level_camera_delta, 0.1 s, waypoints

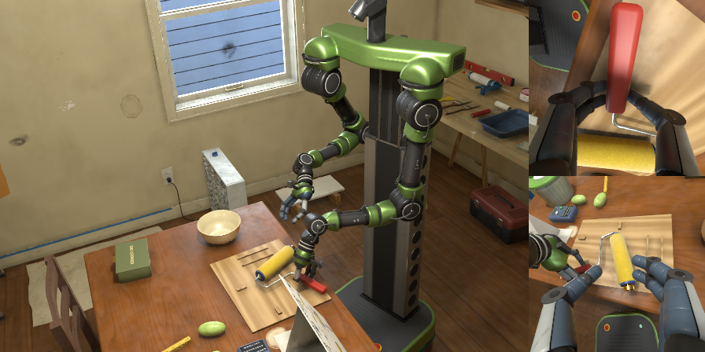R -3 1209 1703, -51 64 -57, -63 16 76, 41, tips 0 -29 145, 12 29 147, -12 29 147. L 39 1369 1528, -1 100 10, -66 7 -74, 24, tips 0 21 145, 12 -20 146, -12 -20 146. Base. Camera 2166, -4 51 86, 100 8 0

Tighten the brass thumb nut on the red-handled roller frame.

R500500500501500500499t500500500i500500500m500500500 L501503501499500503486t500474489i500524489m500525488 B500500500
